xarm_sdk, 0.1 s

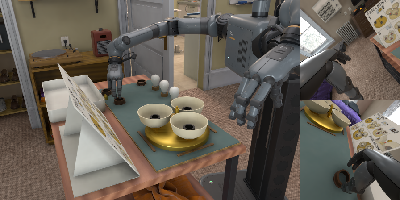R 643 -108 60, 2 6 -100, 18 98 6, 50, tips 16 14 124, 27 80 125, 6 80 125, -13 40 67. L 351 572 277, 0 0 -100, -94 -35 0, 96, tips 17 13 122, 29 -106 123, 6 -107 125, -18 -107 121. Camera 630 1012 518, -11 -90 -41, -99 13 -3
right.set_servo_cartesian([643.2, -107.6, 59.7, 176.5, 0.3, 169.7])
right.set_gripper_position(444)
right.move_thumb(16.3, 13.5, 123.6)
right.move_index(26.6, 80.1, 124.6)
right.move_middle(5.6, 80.2, 124.6)
right.move_ring(-13.1, 40.3, 66.8)
left.set_servo_cartesian([351.4, 571.6, 277.2, 179.7, -0.1, -69.3])
left.set_gripper_position(850)
left.move_thumb(16.9, 12.7, 122.0)
left.move_index(29.1, -106.0, 123.5)
left.move_middle(5.6, -106.9, 124.6)
left.move_ring(-18.0, -107.0, 121.0)

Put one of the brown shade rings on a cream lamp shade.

right.set_servo_cartesian([643.2, -107.5, 58.7, 176.6, 0.3, 169.7])
right.set_gripper_position(475)
right.move_thumb(17.3, 10.5, 123.6)
right.move_index(26.6, 82.1, 124.6)
right.move_middle(5.6, 82.2, 124.6)
right.move_ring(-13.2, 40.2, 66.0)
left.set_servo_cartesian([351.6, 571.5, 277.0, 179.7, -0.1, -69.3])
